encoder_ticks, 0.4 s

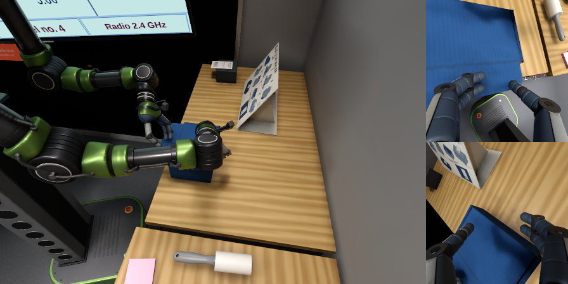R joints 2 21 70 69 -87 61, 655 -75 136, 38 48 -79, 31 -87 -38, 80, tips 0 -49 146, 12 48 147, -12 48 146. L joints -10 -4 99 62 -89 61, 461 -5 105, 30 -47 -83, -54 -80 26, 40, tips 0 29 145, 12 -28 146, -12 -28 147. Torso joints 780. Base. Camera 533 -634 750, 12 67 -73, 98 -18 0
2076,2283,2840,2828,1057,2738,80,0,-49,146,12,48,147,-12,48,146,1930,2001,3169,2751,1030,2743,40,0,29,145,12,-28,146,-12,-28,147,780,0,0,2048

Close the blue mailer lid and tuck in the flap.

2011,2332,2687,2852,1121,2675,80,0,-49,146,12,47,147,-12,49,147,1930,2000,3169,2752,1030,2743,41,0,29,145,12,-28,146,-12,-30,147,780,0,0,2048
